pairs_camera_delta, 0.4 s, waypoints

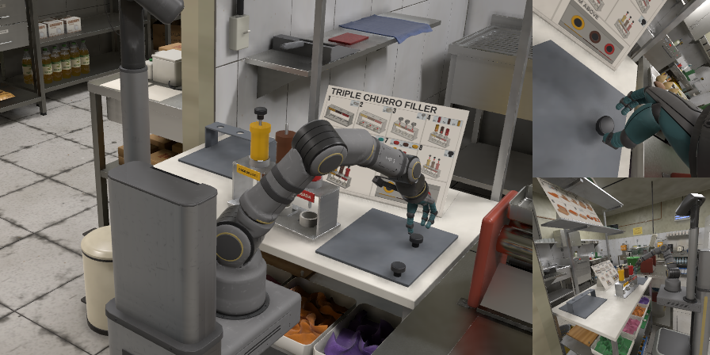R 375 120 1778, -4 91 41, 76 -24 60, 45, tips 13 11 104, 21 68 105, 5 68 105. Base. Camera 890, 3 -91 -41

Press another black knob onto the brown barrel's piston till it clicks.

position x=+0 y=+9 z=+3 rotation rx=+0.0 ry=-0.1 rz=+0.0 grip=+1 thumb thumb_x=+0 thumb_y=+0 thumb_z=+0 index index_x=+0 index_y=-1 index_z=+0 middle middle_x=+0 middle_y=+0 middle_z=+0 | base forward=+0 left=+0 turn_left=+0.0
